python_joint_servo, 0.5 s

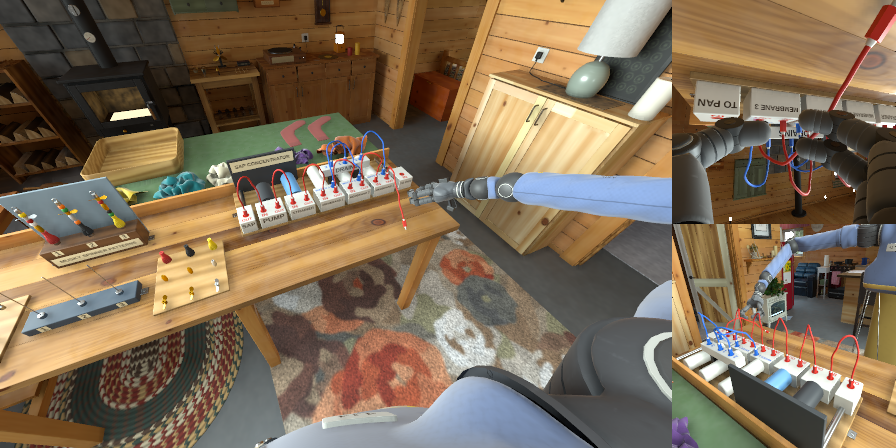R joints 74 80 -103 96 -6 12 -9, 817 -557 111, 72 45 -53, -49 87 7, 24, tips 0 -24 159, 15 23 160, -15 23 160. Torso joints 757. Base. Head -16 46. Camera 117 -18 762, 67 -19 -71, -28 -96 0
arm.servo_j([1.286, 1.397, -1.797, 1.671, -0.100, 0.205, -0.155])
arm.gripper.move(0.024)
arm.move_thumb(0.000, -0.024, 0.159)
arm.move_index(0.015, 0.023, 0.160)
arm.move_middle(-0.015, 0.023, 0.160)
torso.move(0.757)
base.move(0.000, 0.000, 0.000)
head.move(-0.279, 0.801)

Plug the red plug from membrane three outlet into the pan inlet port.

arm.servo_j([1.371, 1.392, -1.751, 1.923, -0.547, -0.276, 0.077])
base.move(0.000, 0.000, -0.001)
